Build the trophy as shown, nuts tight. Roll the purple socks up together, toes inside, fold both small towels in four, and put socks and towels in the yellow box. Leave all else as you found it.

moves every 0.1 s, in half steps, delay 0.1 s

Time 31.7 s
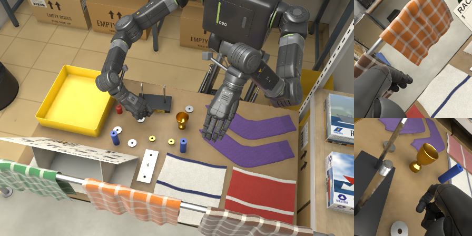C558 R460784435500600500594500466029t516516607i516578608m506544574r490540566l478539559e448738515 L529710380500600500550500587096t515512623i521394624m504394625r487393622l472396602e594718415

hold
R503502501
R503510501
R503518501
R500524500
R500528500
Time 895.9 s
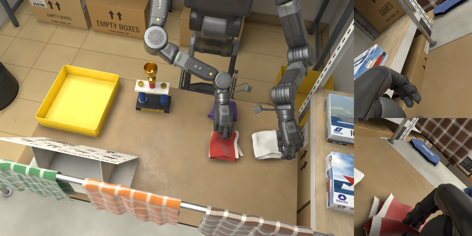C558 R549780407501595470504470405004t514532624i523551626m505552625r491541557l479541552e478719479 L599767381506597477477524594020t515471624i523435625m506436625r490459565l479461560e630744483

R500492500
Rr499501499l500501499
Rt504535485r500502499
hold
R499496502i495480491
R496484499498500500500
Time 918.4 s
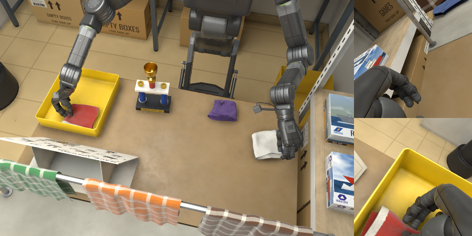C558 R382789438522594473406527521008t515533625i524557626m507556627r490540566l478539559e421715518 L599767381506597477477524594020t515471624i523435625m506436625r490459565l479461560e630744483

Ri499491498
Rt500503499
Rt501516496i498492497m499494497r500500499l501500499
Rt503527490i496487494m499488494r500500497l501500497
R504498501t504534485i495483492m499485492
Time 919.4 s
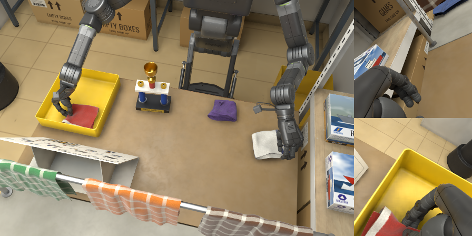C558 R382788438522594473406528521001t515537624i524551626m509555624r490540561l479540555e421714518 L599767381506597477477524594020t515471624i523435625m506436625r490459565l479461560e630744483

R493466506r500501497l500500498
R491462504i497482492m502486493l500500498
R493470504r500501498l500501498
R495482503r500501498
Rt503533484m497485492l500501499
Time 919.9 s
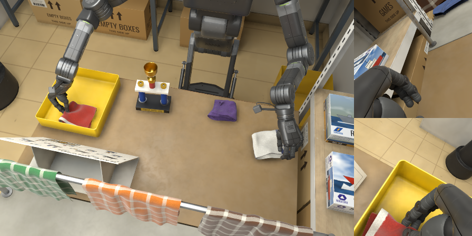C558 R380781439522594473406528521000t516537624i525551626m508554625r490541557l479540552e419712520 L599767381506597477477524594020t515471624i523435625m506436625r490459565l479461560e630744483

Rr499501499
Rr499502499
Rm503489494
hold
hold
R490506502501500504500
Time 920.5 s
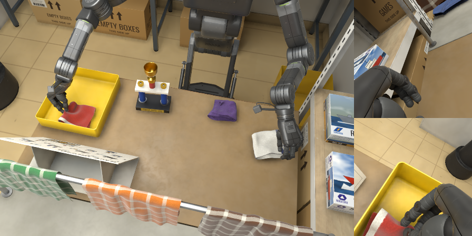C558 R380780439522594473406528521000t515539624i526551626m502551624r490543556l478541551e419711520 L599767381506597477477524594020t515471624i523435625m506436625r490459565l479461560e630744483

R479516505502500508500
R469528508502500510500
R465532510502500510500
R473528509502500508500
R485516506501500506500
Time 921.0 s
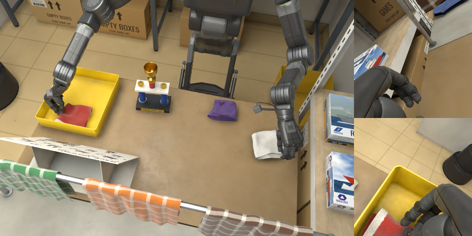C558 R373786440516595475405522521000t515539624i526551626m502551624r490543556l478541551e421713518 L599767381506597477477524594020t515471624i523435625m506436625r490459565l479461560e630744483

hold
hold
R501498504500502502500t504531485
hold
hold
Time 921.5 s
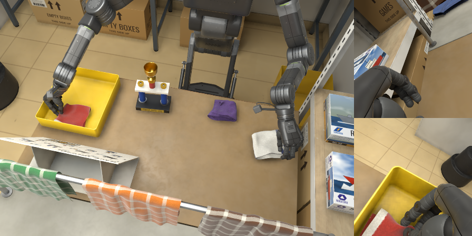C558 R372788440514596475404520522000t515539624i526551626m502551624r490543556l478541551e422714516 L599767381506597477477524594020t515471624i523435625m506436625r490459565l479461560e630744483

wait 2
R500498502500500502500
R500498502499500504500t503522490i495490495m504494495r500499502l500499501
R499498502499500506500t501504497i498503499m504504499r500498506l501498506
R497496503501500506500t500492500i499511500m504512501r501497507l501498505
R496494501502500508500t500489501i499514500m502512501r500498507
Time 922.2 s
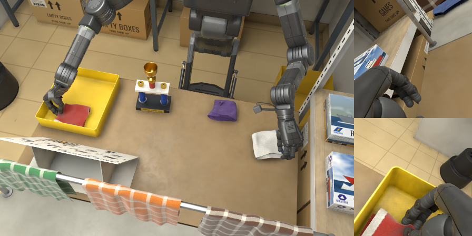C558 R372788441511596476404517522001t515539623i525555626m505555624r490541560l478540554e422714517 L599767381506597477477524594020t515471624i523435625m506436625r490459565l479461560e630744483

R496494501502500508500t500488502i499511500m501510502r500499505l500500502
R499494502502500510500t500491501i499504500m500503501r500500502
R499490502502500510500i500499500r500500502l500500502
R499482502502500508500
R500476502499500506500l500500502
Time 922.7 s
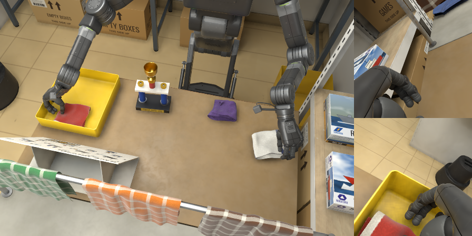C558 R370787441504597478403509522023t515526624i524565626m506564625r490540566l478539558e422714517 L599767381506597477477524594020t515471624i523435625m506436625r490459565l479461560e630744483

R500470502t500502500
R500464502500498502500t500504500
R502452501e484474510
R509442502502496500500l501500500
R518434500504488501500
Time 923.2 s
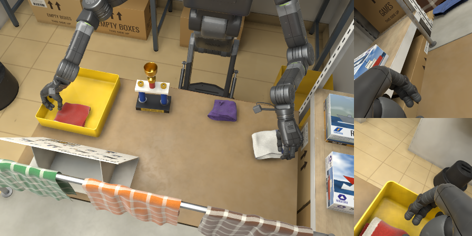C558 R370779441502598478403507522020t515529624i524564626m506564625r490540567l478539559e419711519 L599767381506597477477524594020t515471624i523435625m506436625r490459565l479461560e630744483

R531432499508480500500
R541432498510476500500
R545434499512472499500
R547436497513470501500
R545436497513470501500
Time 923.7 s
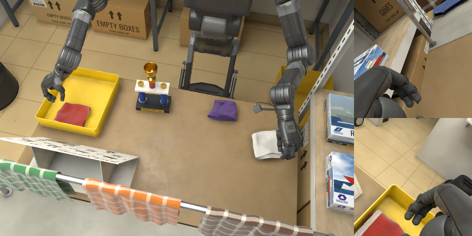C558 R379762441505599486400505503020t515529624i524564626m506564625r490540567l479539559e415704524 L599767381506597477477524594020t515471624i523435625m506436625r490459565l479461560e630744483

R541444498510474500500
R533452500508478500500
R525468500506484501500
R516478500
R508488500502496500500
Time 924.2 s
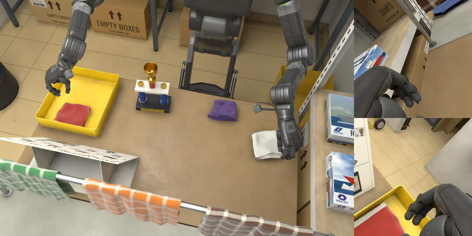C558 R387752440506600495401505485020t515529624i524564626m506564625r490540567l479539559e413700527 L599767381506597477477524594020t515471624i523435625m506436625r490459565l479461560e630744483

hold
hold
R502498501
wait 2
R514494499500496500500 L500502510502500500500t500503500i500497500m500497500
R528490495500492502500 L499506521504502501500t500509500i500492500m500491500
R543484490500486502500 L498512535509502502500t500512500i500488500m500488500
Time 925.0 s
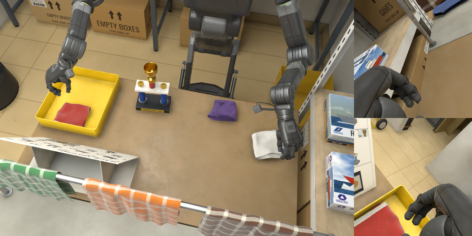C558 R388751440506600496402505483020t515529624i524564626m506564625r490540567l479539559e413700526 L599767382506597477477524594021t515471624i523435625m506435625r490459565l479461560e630744483

R554480487499482502500e499492496 L499518546513500503500
R571476481499476504500 L497522556517500504500
R583472478499472504500 L497526563520502505500
R590472474501468504500 L495532563520502505500
R590470474501470504500 L495538557517502504500
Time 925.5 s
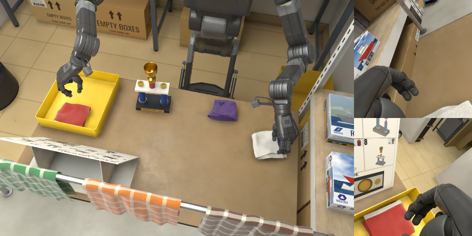C558 R402746436504600496406502467020t515529624i524564626m506564625r490540567l479539559e413699525 L597772394503599488478512597045t515483624i523423625m506423625r490459565l479461560e632746488

R590470474501470504500 L496548542515500503500
R588470474499470504500 L499554529513500503500
R589470476499468504500e511494470 L498552517509500502500
R589472476499470504500e513494468 L498542511507500502500
R587472477501470504500e514492466 L499530506
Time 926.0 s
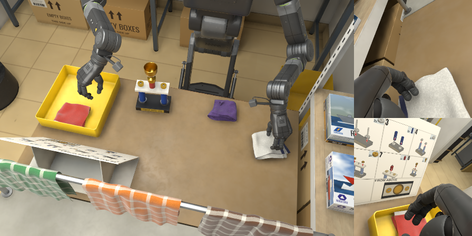C558 R424740429501600497418499443020t515529624i524564626m506564625r490540567l479539559e415699519 L596784404500600500478500598045t515483624i523423625m506423625r490459565l479461560e633749494

R579476479501474504500 L501520504502500501500
R568476483501478504500 L501510504i500501500
R554482487500482502500
R537486491500486502500 Lt501500500
R523490494498492500500
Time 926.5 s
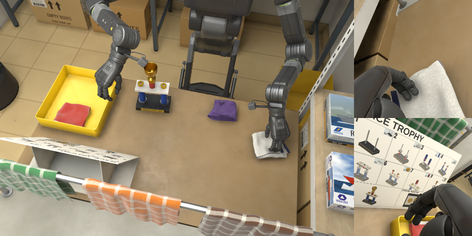C558 R442734424498600498432497427020t515529624i524564626m506564625r490540567l479539559e419698511 L596788404500600502478498598045t515483624i523422625m506423625r490459565l479461560e632749495

R510494500498496500500 Li501501500
R504496501
Li500502500
Lm500500501
hold
Li500502501
hold
R500500500
Lm500501500
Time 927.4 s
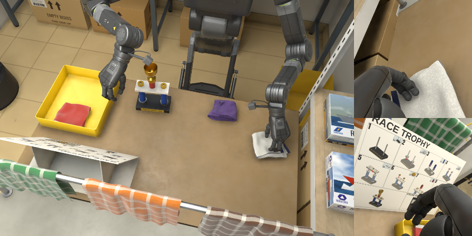C558 R445733423498600497435496424020t515529624i524564626m506564625r490540567l479539559e420698510 L596788404500600502478498598045t515483624i524423626m506423626r490459565l479461560e632749495

hold
Li500501499
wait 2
L492500502502502500500t500501501
L482498502
L467498500502504500500
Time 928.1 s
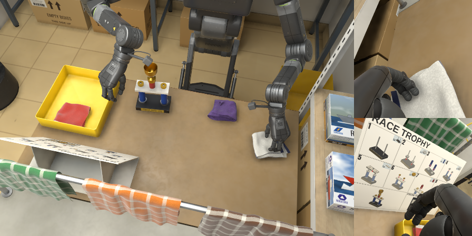C558 R445733423498600497435496424020t515529624i524564626m506564625r490540567l479539559e420698510 L596788404500600502478498598045t515483624i524423625m506424626r490459565l479461560e632749494

L459500500500504500500t501500500m500499499
L450500498500504500500
L442500498500506500500
L440500498500506500500e468504479
L440500498500506500500t501499499
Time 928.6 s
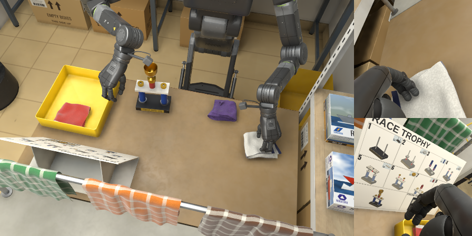C558 R445733423498600497435496424020t515529624i524564626m506564625r490540567l479539559e420698510 L586788404500600502482498598045t515484625i524424625m506424624r490459565l479461560e626751491

L440500498500506500500m500499501
L438500499500506500500i500499500
L440500498500506500500t501500500m500499501
L442500498500506502500
L440500498500506502500
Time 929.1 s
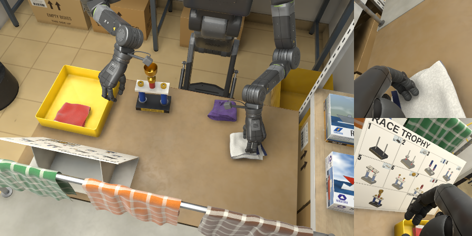C558 R445733423498600497435496424020t515529624i524564626m506564625r490540567l479539559e420698510 L571788403501600502486498599044t515483624i524423625m506423625r490459565l479461560e617751487

L442500498500506500500
L448500498500506500500
L461500499
L471500501500504500500
L482500500
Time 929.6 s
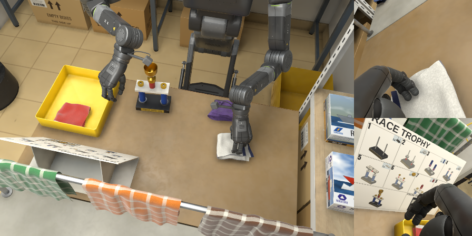C558 R444733423498600497435496424020t515529624i524564626m506564625r490540567l479539559e420698510 L558788402500600503491497600045t515483624i524423625m506423625r490459565l479461560e608751484

hold
Lt501500501
hold
Li501501501
hold
L500498502t500494500i500505500m500505500
L500492502i500507500
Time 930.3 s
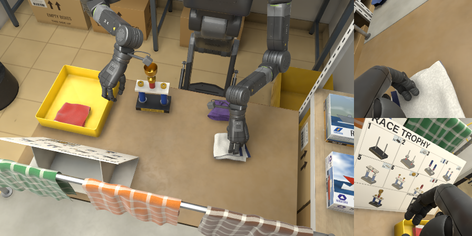C558 R445733423498600497435496424020t515529624i524564626m506564625r490540567l479539559e420698510 L555788402501600503492498600045t515483625i524423626m506423625r490459565l479461560e606751483

L500484502m500505500
L500472502t500493498i500504499m500503499
L506466501498500500500t501481495i499509497m500509497r500500498l500499498
L514464497494498501500t502477494i498511497m500511497r500500497l501500497
L523462492492496500500t500505501i500498501m500499501r500500501l500500501
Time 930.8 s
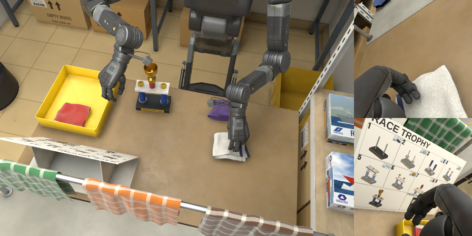C558 R444733423498600497435496424020t515529624i524564626m506564625r490540567l479539559e420698510 L555783402501600502492498600024t515471623i524432625m506431624r490459565l479461559e606751482

L532456488487496499500l500500502
L547454480487494497500l500500502e534488494
L547466480489494498500
L528482489
L508496498498500500500
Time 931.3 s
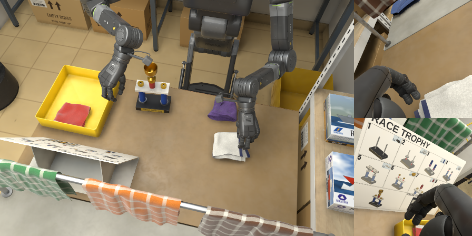C558 R445733423498600497435496424020t515529624i524564626m506564625r490540567l479539559e420698510 L564774398502600493488507599030t515475624i524431626m506430625r490459566l479461560e612749481

L500498502
hold
R506498501t500496500i500504500m500504500 L506496501
R518498500500496500500t500490500i500510500m500510500 L516496496498498500500
R534498498498492500500t500488500i500512500m500512500 L528494489496498501500
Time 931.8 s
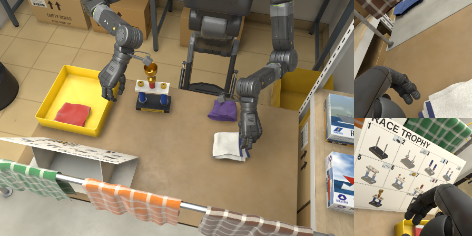C558 R445733423498600497435496424022t515529624i524565626m506565625r490540567l479539559e420698510 L565773397502600492488508599031t515476624i524431626m506430625r490459566l479461560e613749481

R552498496498488500500m500508500 L541492484494496499500
R568500492499486502500 L553488479494496499500
R582500488499482502500 L562486477491494498500
R596500487497480503500 L568486473491494498500
R602500488496478501500e537504456 L572486472489492498500
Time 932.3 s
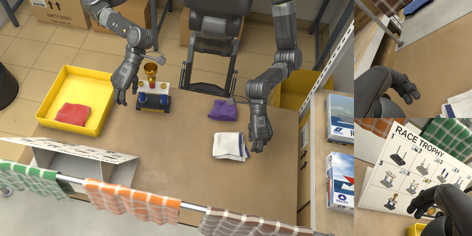C558 R458734421497600495443495418045t515517624i524577626m506577626r490540567l479539559e424700504 L575771392502599488485513598031t515476624i524431626m506430625r490459566l479461560e619748482

R606502487496476501500e540500453 L572486472489494498500
R604500487496476501500 L572486472489494498500
R604506489497478503500 L566488474491494498500
R605510491496478501500 L556486476492494500500
R601516494496480501500 L541490484494496499500
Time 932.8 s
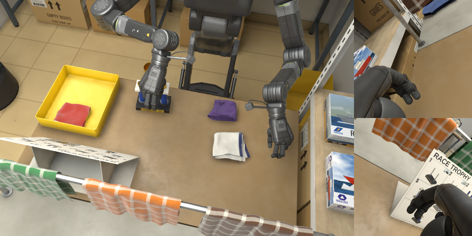C558 R484735417497600492460491409045t515517624i524577626m506577626r490540567l479539559e434701493 L593768384505598480480521596031t515476624i524431626m506430625r490459566l479461560e627745483

R598522497496480501500 L528492489496498499500
R598528499496482501500e556516466 L517494496498498499500
R599532501498482500500e556514468
R599530501496482499500
R599530501496482499500
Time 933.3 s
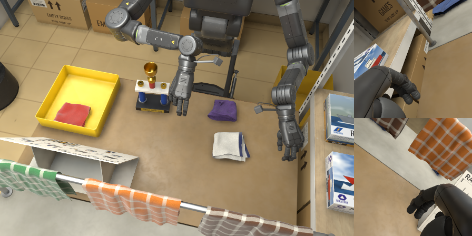C558 R509741415497599489476489404045t515517624i524577626m506577626r490540567l479539559e448705484 L600767381506597477477524594031t515476624i524431626m506430625r490459566l479461560e630744483

R597532499496484501500
R595538500496484501500
R586546500496486501500e562520485
R578556500496488499500e559522490
R572566499496492499500
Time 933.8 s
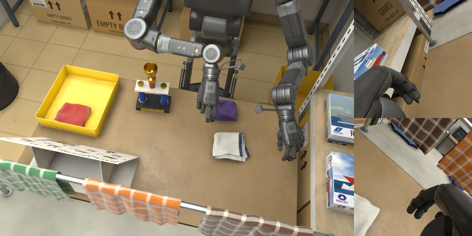C558 R533751414498599486490486402045t515517624i524577626m506577626r490540567l479539559e464711478 L600767381506597477477524594031t515476624i524431626m506430625r490459566l479461560e630744483

R568576500496492499500
R560576500494494499500
R545574499
R531568501496498499500e537528509
R516560500
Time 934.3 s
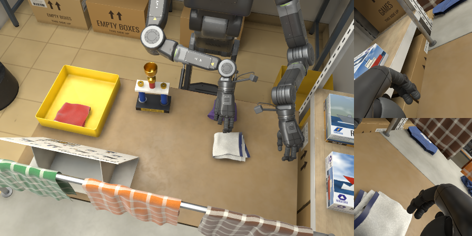C558 R550769413499598483496483402045t515517624i524577626m506577626r490540567l479539559e478720479 L600767381506597477477524594031t515476624i524431626m506430625r490459566l479461560e629744483

R507548502498498500500
R500532502
R499518502
R499508502
hold
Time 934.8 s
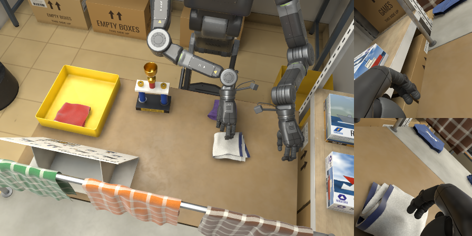C558 R552780413499598482497482402045t515517624i524577626m506577626r490540567l479539559e482724481 L600767381506597477477524594031t515476624i524431626m506430625r490459566l479461560e629744483

hold
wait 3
R496496501
R494496501
hold
hold
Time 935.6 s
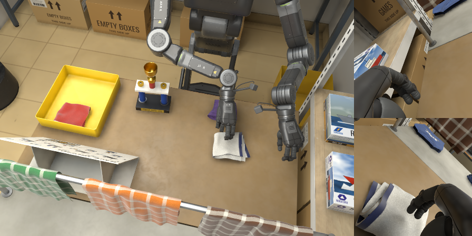C558 R552781413499598481497481402045t515517624i524577626m506577626r490540567l479539559e482724481 L600767381506597477477524594031t515476624i524431626m506430625r490459566l479461560e629744483

hold
R500512500
R499524496
R500532498
R498528500
R499524504
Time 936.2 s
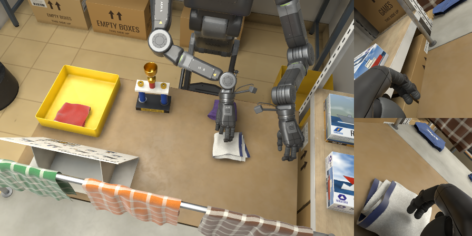C558 R552785412499598482497482402045t515517624i524577626m506577626r490540567l479539559e483726482 L600767381506597477477524594031t515476624i524431626m506430625r490459566l479461560e629744483

R499516502
R499512502
R499508502
hold
hold
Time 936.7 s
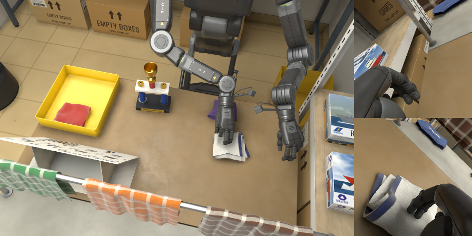C558 R552789412499598481497481402045t515517624i524577626m506577625r490540567l479539559e485728483 L600767381506597477477524594031t515476624i524431626m506430625r490459566l479461560e629744483

hold
Rt500506500i500494500m500495500
R498500500
Rt500506500i500494500m500495500
Rt500504500i500493500m500495500
Rt500504500i500493500m500495500
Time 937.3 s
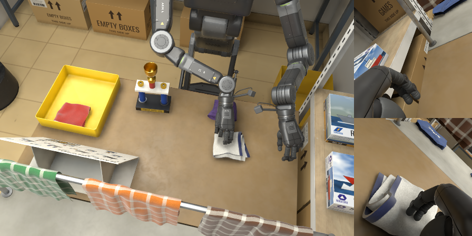C558 R552790412499598481497481402034t515523624i524572626m506573625r490540567l479539559e485728483 L600767381506597477477524594031t515476624i524431626m506430625r490459566l479461560e629744483

Rt500504500i500492499m500494500
Rt500504500i500491499m500494500
Rt500504500m500494500
Rt500505500i499493500m500494500
R499502504t500505500i499493500m500493500
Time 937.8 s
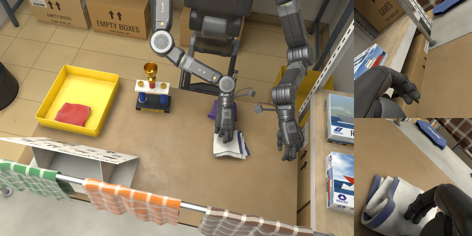C558 R552789412499598481497481402023t515527625i524564626m507566626r490540567l479539559e485728483 L600767381506597477477524594031t515476624i524431626m506430625r490459566l479461560e629744483

Rt500506499i499492499m500493499
Rt500507500i500490499m500492499
Rt500510497i499492497m499494497r500501499
Rt502522493i497486495m499488494r500500497l500500498
Rt503534486i496481492m498482491
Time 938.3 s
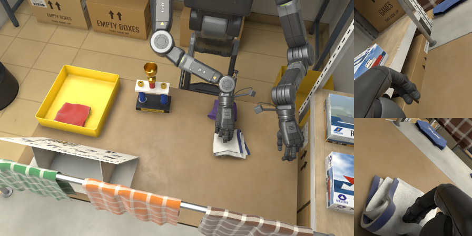C558 R552789412499598481497481402014t516530625i524558626m506561626r490540566l479539559e485728483 L600767381506597477477524594031t515476624i524431626m506430625r490459566l479461560e629744483

Rt503533486i496481493m499482492r500500497l501500497
R496504501r500500497
R496506501500500500500r500500497l501501498e501496498
R496506499498500500500i496482492r500500497l500500498 L498498500
R497506497496500501500t503531486i496481492m498484492r500500497l500500498
